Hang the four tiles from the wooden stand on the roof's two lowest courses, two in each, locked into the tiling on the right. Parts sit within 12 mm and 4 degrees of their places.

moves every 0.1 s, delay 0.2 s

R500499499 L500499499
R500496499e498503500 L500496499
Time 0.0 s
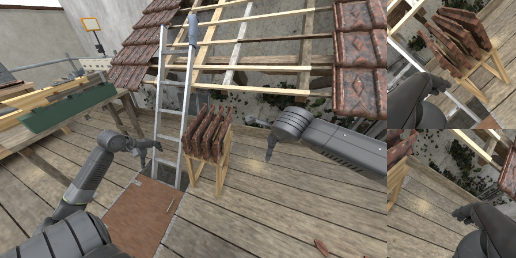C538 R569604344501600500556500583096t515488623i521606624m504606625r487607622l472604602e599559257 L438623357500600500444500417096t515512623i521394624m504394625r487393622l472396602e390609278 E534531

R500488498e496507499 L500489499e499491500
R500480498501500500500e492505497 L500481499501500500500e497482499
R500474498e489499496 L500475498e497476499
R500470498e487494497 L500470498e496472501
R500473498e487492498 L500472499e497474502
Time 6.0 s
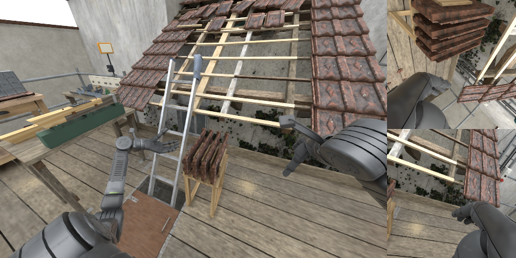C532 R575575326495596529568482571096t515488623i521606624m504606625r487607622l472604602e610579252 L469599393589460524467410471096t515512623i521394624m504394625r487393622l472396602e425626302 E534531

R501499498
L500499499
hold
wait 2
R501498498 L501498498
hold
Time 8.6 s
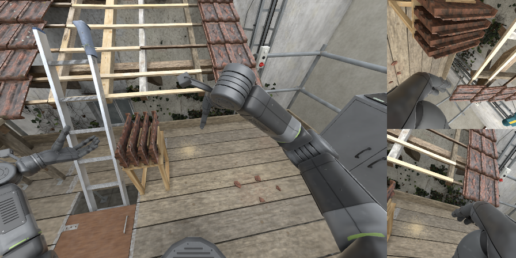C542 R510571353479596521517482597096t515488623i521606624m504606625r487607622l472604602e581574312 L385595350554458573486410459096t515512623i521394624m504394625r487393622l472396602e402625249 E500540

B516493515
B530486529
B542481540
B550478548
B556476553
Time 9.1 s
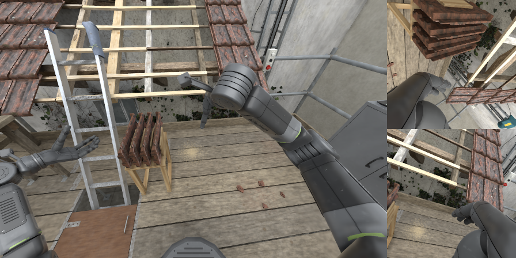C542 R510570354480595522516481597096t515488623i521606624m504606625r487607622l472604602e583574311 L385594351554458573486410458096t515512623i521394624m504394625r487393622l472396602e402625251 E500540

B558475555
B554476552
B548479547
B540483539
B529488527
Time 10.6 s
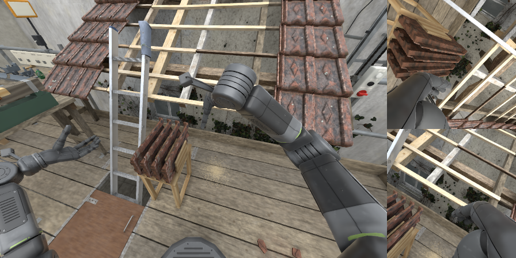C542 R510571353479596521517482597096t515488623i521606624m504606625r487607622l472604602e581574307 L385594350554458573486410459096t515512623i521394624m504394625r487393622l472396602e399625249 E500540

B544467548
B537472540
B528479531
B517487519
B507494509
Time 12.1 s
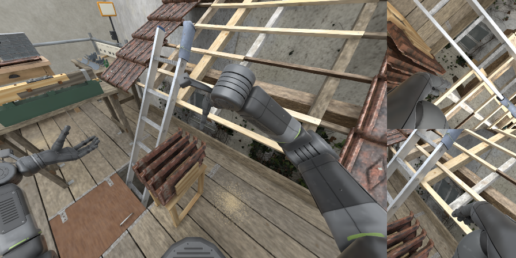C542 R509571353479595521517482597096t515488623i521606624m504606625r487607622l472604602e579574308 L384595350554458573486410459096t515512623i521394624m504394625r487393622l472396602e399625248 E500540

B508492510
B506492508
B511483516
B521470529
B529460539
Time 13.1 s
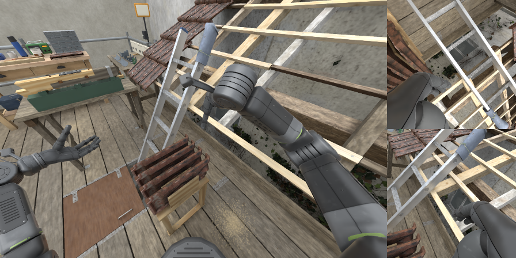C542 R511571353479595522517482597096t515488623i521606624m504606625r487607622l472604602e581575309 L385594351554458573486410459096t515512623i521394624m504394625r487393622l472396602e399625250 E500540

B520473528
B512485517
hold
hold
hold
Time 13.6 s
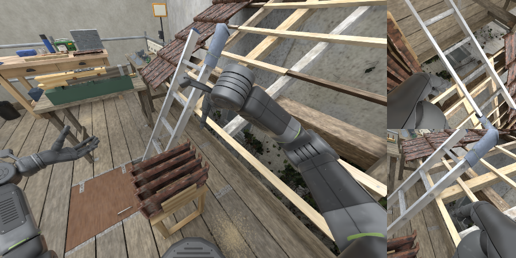C542 R510571353479595522517481597096t515488623i521606624m504606625r487607622l472604602e581574312 L384594350554458573486410458096t515512623i521394624m504394625r487393622l472396602e401625250 E500540

hold
hold
hold
hold
hold
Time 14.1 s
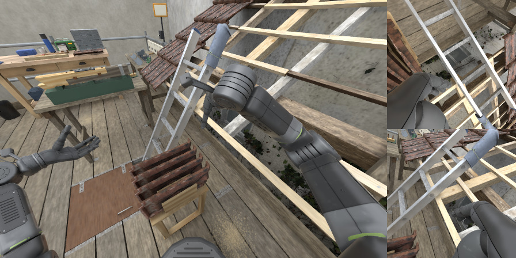C542 R511571353479595522517481597096t515488623i521606624m504606625r487607622l472604602e583575313 L386594351554458573486410459096t515512623i521394624m504394625r487393622l472396602e403625250 E500540

R491518494500494499500t500502501i500498501m500498500r500498500l500499501e505500498
R481536488501488498500t500507501i500493501m500492500r500492500l500495503e507509495
R477546484501484498500t500511501i500489501m500488500r500488500l500492504e504519493
R476545484501484498500t500512500i500487500m500488500r500488500l501492504e499523494
R476545484501485498500t500512500i500489500m500488500r500488500l501492504
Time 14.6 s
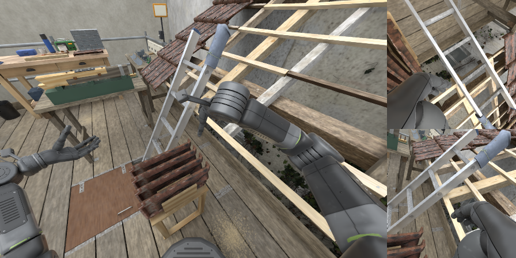C542 R506581350479596520506480598092t515493624i521600626m504601625r488601622l472601604e585576311 L386595351554458573486410458096t515512623i521394624m504394625r487393622l472396602e403625251 E500540

R476545484501485498500t500512500i500489500m500488500r500488500l500492503
R476545484501484498500t500512500i500489500m500488500r500488500l500491502e493530489
R476545484501484499500i500496500m500499500r500495500l500492501
R476546484501485499500t500501500i500499500m500499500l500498500
R477546485501486498500t500501500i500499500m500499500r500499500l500496500
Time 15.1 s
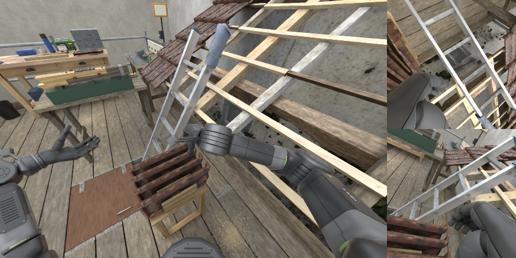C542 R493604341478596516477479595054t515512624i521581625m504582625r488581622l473587609e585589307 L386594351554458573486410458096t515512623i521394624m504394625r487393622l472396602e403625251 E500540

R479548487500487498500t500511499i500492499m500494499r500498500l500497500
R482549489500488499500t500501500i500498500m500498500l500499500e495518490
R488551492500491499500t500504500i500497500m500498500l500499500e497518489
R493552495501494500500t500496500i500502500e497520487
R497553498t500497500l500499500e497521484
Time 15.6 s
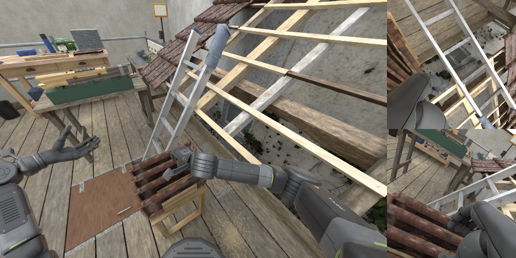C542 R481628334478597512455479587046t515518624i521577625m504580625r488580622l472582609e582601301 L386595351554458573486410459096t515512623i521394624m504394625r487393622l472396602e403625251 E500540

R499551500500499500500i500502500
R501533501
R501513501
hold
hold
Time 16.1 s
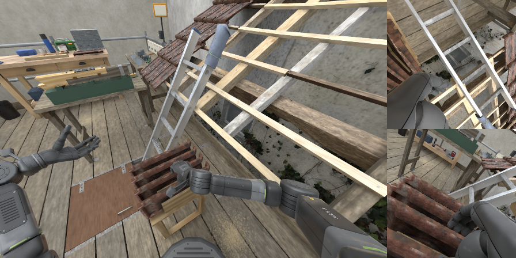C542 R480650333478597511451479585049t515515624i521579625m504579625r488580622l472581609e582610294 L386595351554458573486410458096t515512623i521394624m504394625r487393622l472396602e403625251 E500540

hold
hold
R501500502
R501500503
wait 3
R501512500
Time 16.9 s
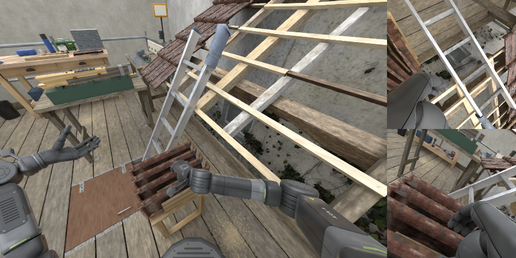C542 R480650333478597511452479585049t515515624i521579625m504579625r488580622l472581609e582610294 L386595351554458573486410459096t515512623i521394624m504394625r487393622l472396602e403625251 E500540

R501525499
R501532499
R501530500e495511491
R501531500e494510492
R501531500e493510492
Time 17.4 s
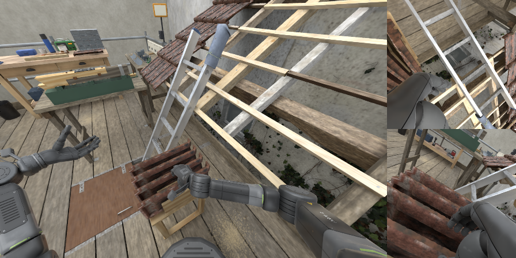C542 R480660333478597511452479585049t515515624i521579625m504579625r488580622l472581609e581613291 L386595351554458573486410459096t515512623i521394624m504394625r487393622l472396602e403625251 E500540

R501531500e492511491
R501530501e492510491
R501530501e491510491
R501528501e491510491
R501519500e493507494
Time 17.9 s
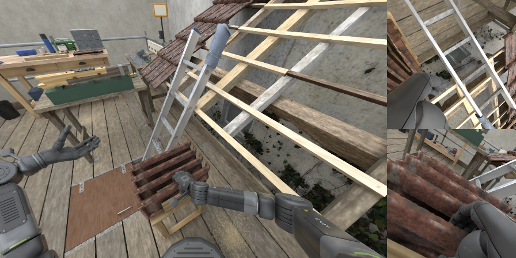C542 R480675333478597511451479585049t515515624i521579625m504579625r488580622l472581609e579618287 L386594351554458573486410458096t515512623i521394624m504394625r487393622l472396602e403625251 E500540

Re496503498
hold
hold
Rt501506500i500492500m500493500r500493500l500501500
Rt501515501i501494501m500493501r500491500l500493500
Rt502522498i501494501m500493501r500491500l500500499
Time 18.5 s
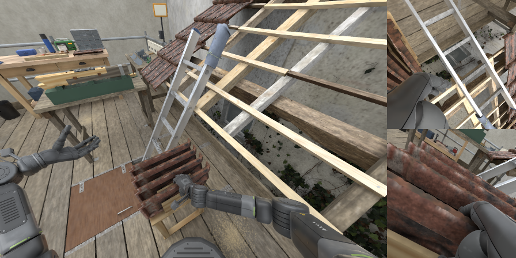C542 R480681333478597511451479585049t515515624i521579625m504579625r488580622l472581609e577620284 L386594351554458573486410458096t515512623i521394624m504394625r487393622l472396602e403625251 E500540

Rt503523496i501494501m500492500r500493500l500492500
Rt504523494i501494501m499492500r500490499l500492500
Rt503520494i500494500m499491499r500489498l500493500
Rt503520493i499493500r500488497l500496500
R501501499499501500500t502522491i499492499r501489497l501494500
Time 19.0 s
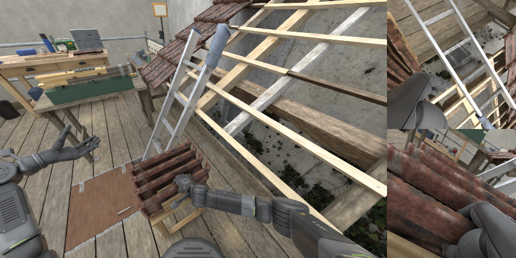C542 R480681333477597511451479585016t518540622i522571627m504571627r487571623l472574609e577620284 L386594351554458573486410459096t515512623i521394624m504394625r487393622l472396602e403625251 E500540

Rt502523490l502492499
Rt501523490r502489497l503490499
R502501499l503489499
Rr502490497
hold
R501499500500501501500 Lt500495501i500505501m500506500r500506500l500504502
R501497501503500503500 Lt500489501i500511501m500511500r500511500l500508504
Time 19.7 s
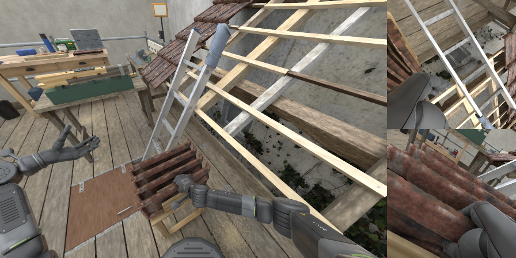C542 R480681333477597512450478584014t518542622i522571628m503571627r488571623l473573609e577620284 L386594351554458573486410459096t515512623i521394624m504394625r487393622l472396602e403625250 E500540

R500494503506498505500 Lt500489501i500512501m500512500r500512500
R499492504507498505500 Lt500488500i500511500m500512500r500512500l500505502
R499489505506498505500 Lt500492501i500503500m500502500r500506500l501505502
R499485504504500503500 Lt500499500m500501500r500501500l501506503
R499482504r499502500l500503500 Lt500497500i500501500m500501500r500502500
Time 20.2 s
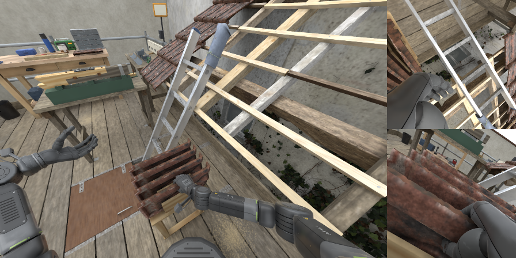C542 R479681333471594518448469580013t519541623i522571628m503568627r489568622l472570609e579622281 L386594351554458573486410459073t515497624i521410626m504409625r488409622l472404606e403625250 E500540

R499478503502501501500r497504499l500505499 Lt500486499i500508500m500506500r500502500
R499474503r496505499l499506499 L502499500t500500499i500501500m500502500
R499471500e505490511 Lt500497500i500503500m500503500
R498467500r501499500l500499500 Lt500506500i500498500m499500500
R498464501l501497501 Lm499500500
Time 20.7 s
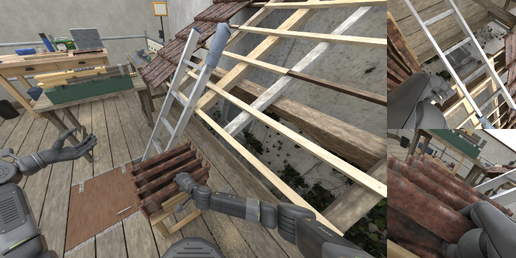C542 R480677334470593520449466579017t516537624i522571628m503568627r485572621l472575609e580622280 L386594350554458573486410459063t515490624i521413626m504412625r488411622l473410609e403625250 E500540

R497460500 Lm500499500
R497455500
R497450500 Lt500501500
R497445500r502495500l500499500e504480522
R499444502r501497500e504478524
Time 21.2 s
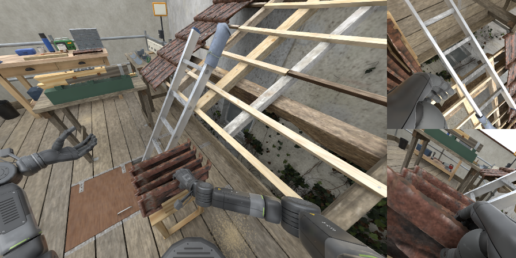C542 R480666334470593521449466579032t513525627i522572628m502571628r487572621l472572609e583618283 L386594350554458573486410459067t515494624i521412626m504412625r488411622l473410609e403625250 E500540

R500454507r500499500e501479522
R501455506e500480520
R503453501r500501500e501479518
R504448498e500478519
R504445499e497475521
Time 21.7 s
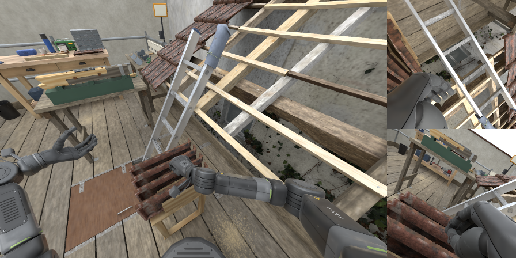C542 R478638335469593521449465579000t518559615i522566627m503563626r487568621l472572609e585608293 L386595351554458573485410459067t515494624i521412626m504412625r488411622l473410609e403625250 E500540

R503447502498502500500e493475521
R503448507496505501500e489475521
R504455511494509502500e486479518
R505469514492513502500
R506481516490516503500
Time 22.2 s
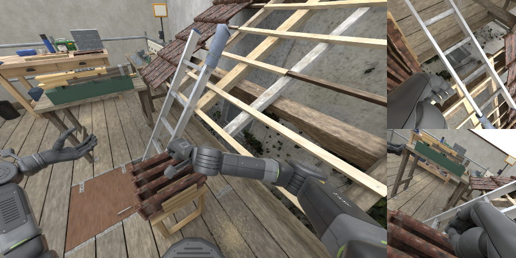C542 R479611336469593519453467582000t518560615i522566627m503563626r488569621l472571609e584596303 L386595351554458573486410458067t515494624i521412626m504412625r488411622l473410609e403625251 E500540

R507485517490516503500
R507486518490517503500
R507486518490517503500
R506487518490516503500
R507486518490516502500
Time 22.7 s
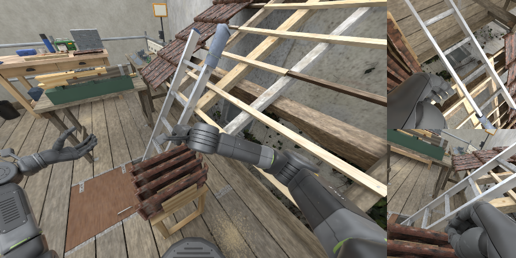C542 R482601343469594512480481596000t518560615i522566627m503563626r488569621l472571609e578591308 L386595351554458573486410458067t515494624i521412626m504412625r488411622l473410609e403625251 E500540

R507486517490516502500e483486510 L509508501500502497500
R507486517490517503500e487478511 L523522502501506492500
R507487517490517503500e492471512 L535534503502509488500
R507486518490516503500e494465512 L539537503503510487500
R507486517490516503500e495464511 L541535505502510487500
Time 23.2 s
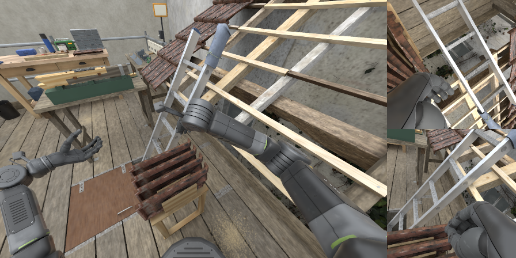C542 R485594351466594505510499599000t518560615i522566627m503563626r488569621l472571609e571585313 L391600351555453569477412459067t515494624i521412626m504412625r488411622l473410609e406627250 E500540

R507486517490516503500e494463509 L543529507502510488500
R507486517490516503500e494464507 L546524511502509489500
R507486517490516503500e492463506 L548518514502508490500
R507486517489517503500e491465504 L549513517501507491500e517504505
R507486518489517503500e489470503 L550509518501506493500e508502502
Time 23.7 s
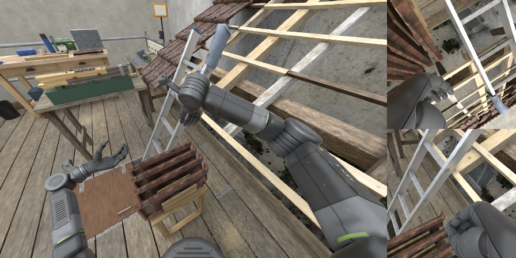C542 R488587360462592498537517591000t518560615i522566627m503563626r488569621l472571609e570568317 L413615354553438558452422461067t515494624i521412626m504412625r488411622l473410609e421633252 E500540

R507486517490516503500e488473502 L548506519501505494500e500500501
R507486517490516503500e486475501 L549503520501505494500e500499505
R507486517490516502500e485474500 L549501521500505494500e501498509
R508487517490516502500e483478500 L549500522500504494500e503497513
R507487517490517503500e480483499 L549500522501504495500e501496515
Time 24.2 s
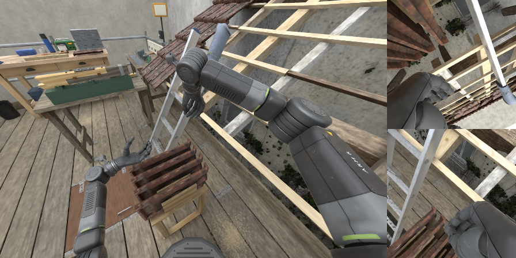C542 R491579368456589494561535571000t518560615i522566627m503563626r488569621l472571609e566552318 L438618363550430551438430465067t515494624i521412626m504412625r488411622l473410609e426634255 E500540

R507487517490517503500 L549500522501504495500e499495518
R506490513493513502500 L538501517500504496500e498495515
R503494507496506501500 L520500509
L505500502
hold
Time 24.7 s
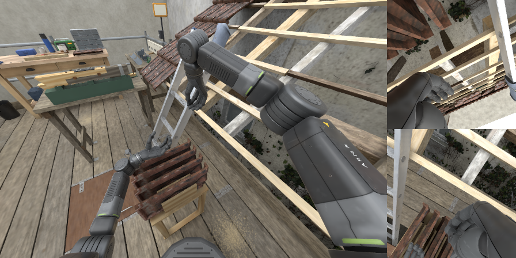C542 R493573375450586493575547547000t518560615i522566627m503563626r488569621l472571609e557544318 L460618372547425546429437469067t515494624i521412626m504412625r488411622l473410609e428632262 E500540

hold
hold
hold
R502501502 L500500502
R502502502 L500501503
hold
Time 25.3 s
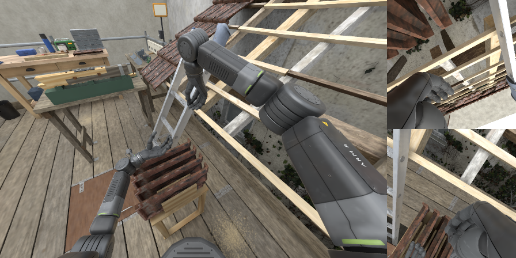C542 R493573375450586492575547547000t518560615i522566627m503563626r488569621l472571609e556544318 L460618372547425547429436469067t515494624i521412626m504412625r488411622l473410609e427632263 E500540

hold
hold
R498509493504493499500t498480508i499496499m501499500r500494500l500493500 L480494495499497504500
R495518486507486498500t498471509i499501499m501505500r500499500l500499500 L460487489498494508500
R494523482509483497500t498468508i499508499m501511500r500506500l500506500 L448483485498492511500
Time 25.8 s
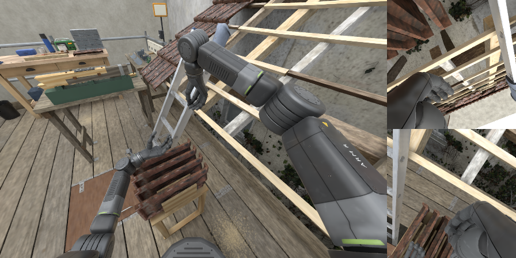C542 R493573375450586492574547548000t518560615i522566627m503563626r488569621l472571610e556544318 L460618372547425547430436469067t515494624i521412626m504411625r488411622l473410609e427632264 E500540

R494522482509483497500t499470503i500515499m500513500r500511500l501513500 L449482485498492511500
R494523482509482497500m500511500r500511500l500511500 L449482486499492510500
R494522483509482497500r500507500 L451483486499492510500
R494522483509482497500 L451483486498492510500
R494523482508483497500e512509498 L450482486498492510500
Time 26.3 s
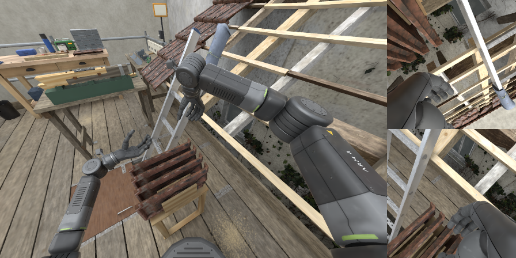C542 R490585365458590492557533575046t515517625i521578625m504577626r488577621l472581610e566552318 L433610365553436556447424462067t515494624i521412626m504411625r488411622l473410609e410629252 E500540

R494522482508483498500 L450483486499493510500
R494522482509483497500 L450483486499493511500
R494523483509482497500 L450483486498492510500
R493523482509482497500 L450482486498492510500
R494523482508483497500 L451483486498492510500
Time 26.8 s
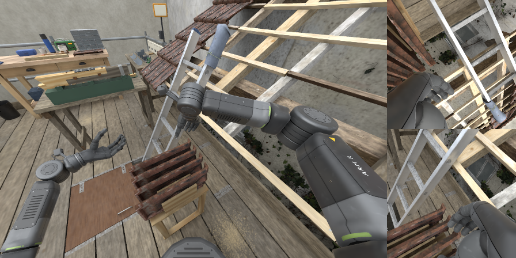C542 R487597356465594495532517593049t515515625i521579625m504579626r488579621l472582610e572558317 L407602358556448565468414459067t515494624i521412626m504411625r488411622l473410609e394620242 E500540

R495522482508483497500 L455483487499493510500
R494522482509482498500 L471489492499495506500
R494523482509482498500e502507499
R494523483509483497500e501508499
R494522483509483497500e500509499
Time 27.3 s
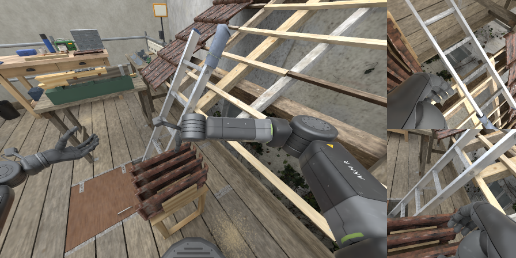C542 R483608346471596500501501600049t515515625i521579625m504579626r488579621l472582610e577564316 L386595352554458573485410459067t515494624i521412626m504411625r488411622l473410609e384610235 E500540

R494522482509482497500
R495524481508482497500
R495528482508483497500
R494534482508483497500e497517498
R495543486507486498500e495523496
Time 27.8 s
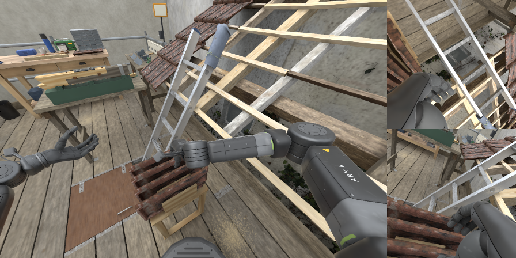C542 R480620337476597507470486594049t515515625i521579625m504579626r488579621l472582610e579569315 L386595352554458573485410459067t515494624i521412626m504411625r488411622l473410609e384610235 E500540

R497551490505490499500e494530494
R499556496503495500500e493534491
R500555499e492534491
R501534501e493521494 L501499501
R501514500e496509498
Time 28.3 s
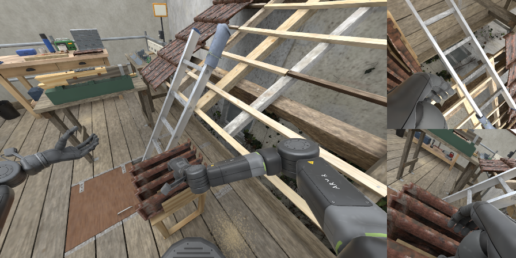C542 R477645331477597512453479585049t515515625i521579625m504579626r488579621l472582610e578582312 L386595352554458573485410459067t515494624i521412626m504411625r488411622l473410609e384611235 E500540

R501500501500500500500e497501500
hold
hold
R502512501
R503524501
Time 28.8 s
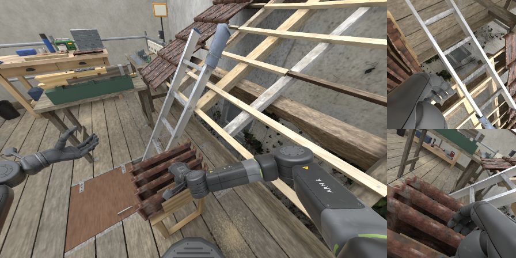C542 R477651331477597512452479585049t515515625i521579625m504579626r488579621l472582610e577587310 L386595352554458573485410459067t515494624i521412626m504411625r488411622l473410609e384610235 E500540

R503531501
R503530501500500499500e493515494
R502530500e492514495
R501530501500500500500e492515493
R501531501e492518492
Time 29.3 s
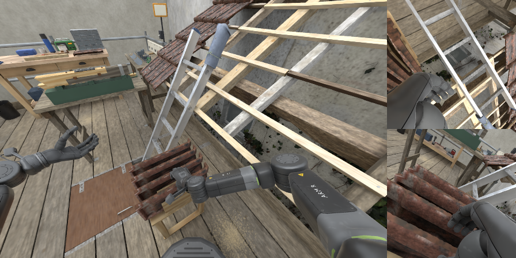C542 R478663331478597511452479585049t515515625i521579625m504579626r488579621l472582610e576594307 L386595352554458573485410459067t515494624i521412626m504411625r488411622l473410609e384610235 E500540

R501530501e492517491
R501530501e491517491
R501527501e491515491
R501518500
R501507500
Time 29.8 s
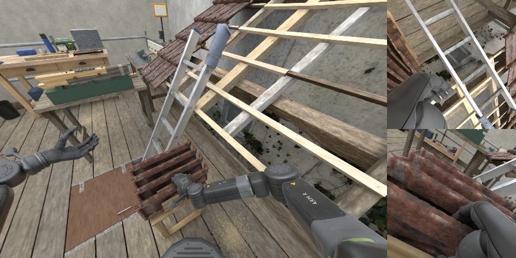C542 R478679331478597511452479585049t515515625i521579625m504579626r488579621l472582610e573602303 L386595352554458573485410459067t515494624i521412626m504411625r488411622l473410609e384610235 E500540

Rl501499500
hold
Rl501499499
Rt502516500i500494501m500492500r500491500l500501500
Rt501520499i501494501
Rt502524496i501494501m500492500r500492500l500492500
Rt503523494i500494501m500492500r500491499l499488501
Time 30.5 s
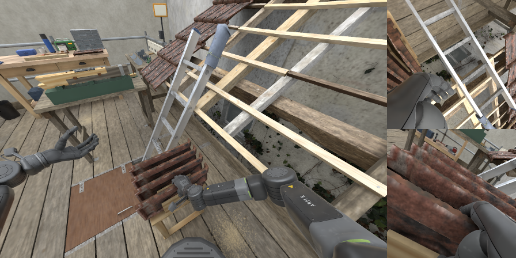C542 R478682331478597512452479585044t516518625i521578626m504577626r488577622l473582609e572604302 L386595352554458573485410459067t515494624i521412626m504411625r488411622l473410609e384610235 E500540

Rt504521494i500494501m500492500r500491499
Rt503518494i500494500m500491499r500490499
Rt502520493i500491500r500489498
Rt502523490r501488497l500495500
Rt501523490m500491498
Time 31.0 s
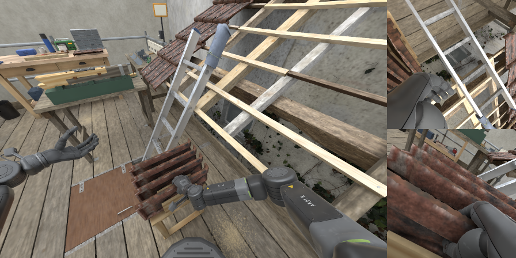C542 R478681332478597512451478585014t518543622i522572628m504572627r487572622l472575610e572604302 L386595352554458573485410459067t515494624i521412626m504411625r488411622l473410609e384610234 E500540

Ri499491498
Rl500496500
Rr502488497
hold
R502501499
R501498501501500502500
R501496502505499504500
R500493504507498506500
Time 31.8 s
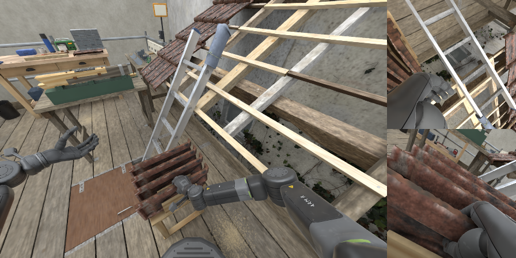C542 R478682332478597512451478584013t518544622i522572628m503572628r488572623l472575610e572604302 L386595352554458573485410459067t515494624i521412626m504411625r488411622l473410609e384610234 E500540

R499490505507498506500
R499487505505499504500
R500484504r499501499
R500481504r498502498
R499476504r498503498
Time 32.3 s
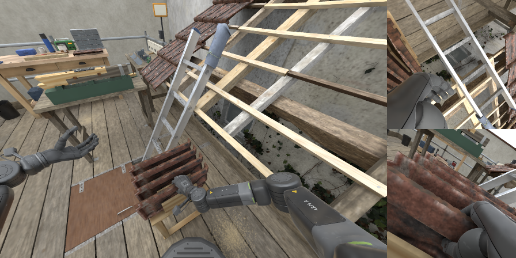C542 R478681332471594519448468579014t519541623i522571628m503569627r488568622l472572610e575607298 L386595352554458573485410459067t515494624i521412626m504411625r488411622l473410609e384610234 E500540

R499472502r498501498e502486510
R499471500r500499500e502485511
R499476500r501498501e501487509
R499482501
hold
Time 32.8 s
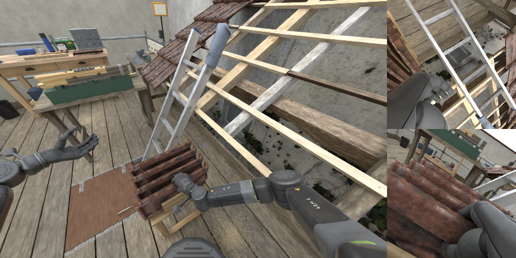C542 R478676332470593520449466579018t516537624i522571628m503569628r486572620l471573610e577605299 L387595351554458573485410459067t515494624i521412626m504411625r488411622l473410609e384610233 E500540

R500489501500500500500
R502479500
hold
hold
hold
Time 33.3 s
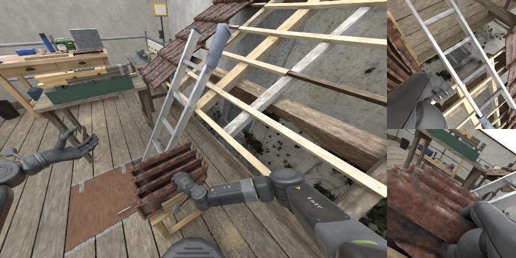C542 R478673332470593521449466579018t516537624i522572628m503569628r487571622l471573610e578604300 L387595351554458573485410459067t515494624i521412626m504411625r488411622l473410609e384610234 E500540

R502485501
R502479501
R501471501
R501466500
R501463500e499482512
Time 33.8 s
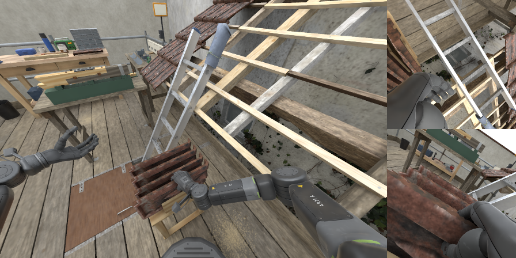C542 R478670332470593521449466579018t516537624i522572628m503569628r487571622l471573610e579602301 L387595351554458573485410459067t515494624i521412626m504411625r488411622l473410609e384610233 E500540

R501461500e499480513
R501461500e499479513
R501463500e497480511
R502472501e496485508
Re495490506
